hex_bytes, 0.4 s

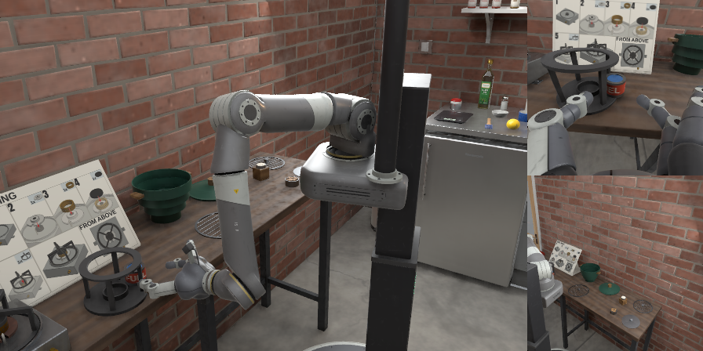R -292 703 1059, -83 21 52, 53 0 85, 76, tips 0 -51 176, 30 125 157, 0 48 178, -30 125 157. Camera 762, -1 37 93, 100 2 0

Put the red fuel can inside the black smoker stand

7F58048FD800800800802800800800800800800800800800800800800
